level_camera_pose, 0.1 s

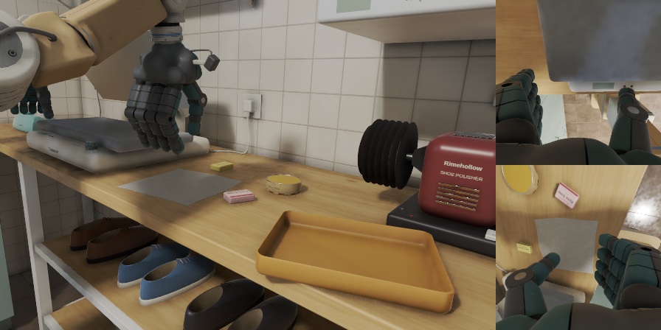R -146 109 721, 6 98 17, -52 18 -84, 74, tips 0 -51 180, 43 48 184, 14 48 184, -14 48 184, -43 48 184. L -722 119 1187, 0 100 0, 76 0 -65, 156, tips 0 97 180, 43 -93 183, 14 -93 183, -14 -93 183, -43 -93 183. Camera 1115, 1 24 97, 100 -3 0
R464527430506598517448518416074t500500500i500500500m500500500r500500500l500500500 L319530547500600500576500435156t500500500i500500500m500500500r500500500l500500500

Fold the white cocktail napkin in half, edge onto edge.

R463529436505598519463520409075t500499500i500501500m500501500r500501500l500501500
